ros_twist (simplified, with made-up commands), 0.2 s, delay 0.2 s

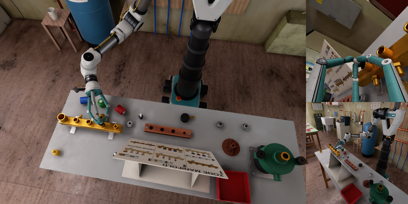R 557 -419 109, 88 45 -15, -13 -6 -99, 10, tips 0 -16 200, 9 0 198, -10 0 198. Base. Camera 825 -108 947, -44 -9 -89, -18 98 -2

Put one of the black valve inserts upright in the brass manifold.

twist: {linear: {x: 0.000, y: 0.000, z: 0.000}, angular: {x: 0.00, y: 0.00, z: 0.00}}
gripper: {position: 0.000}
thumb: {thumb_x: 0.000, thumb_y: 0.000, thumb_z: 0.000}
index: {index_x: 0.000, index_y: 0.000, index_z: 0.000}
middle: {middle_x: 0.000, middle_y: 0.000, middle_z: 0.000}
cmd_vel: {linear: {x: 0.000, y: 0.000}, angular: {z: 0.00}}
